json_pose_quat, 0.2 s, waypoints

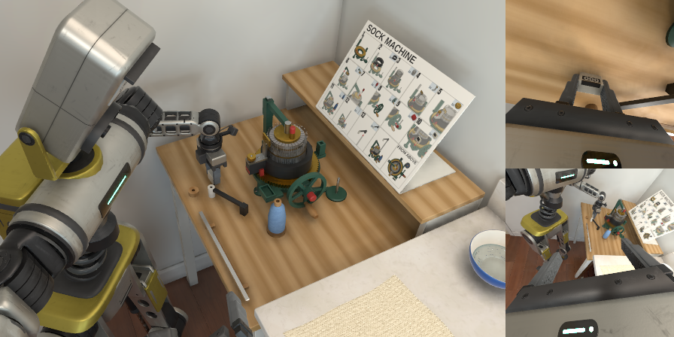R 356 -239 468, -34 81 -48, 66 57 49, 110. L 124 465 23, 0 0 -100, 69 -73 0, 39. Base. Camera 503 -518 1061, -18 70 -69, 97 25 0
{"right": {"position": [0.356, -0.239, 0.468], "rotation": [0.323, -0.247, -0.824, -0.393], "gripper": 0.110}, "left": {"position": [0.124, 0.465, 0.023], "rotation": [0.001, -0.930, -0.369, 0.002], "gripper": 0.039}, "base": [0.000, 0.000, 0.000]}

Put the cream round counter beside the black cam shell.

{"left": {"position": [0.124, 0.464, 0.029], "rotation": [0.001, -0.930, -0.367, 0.002], "gripper": 0.029}}
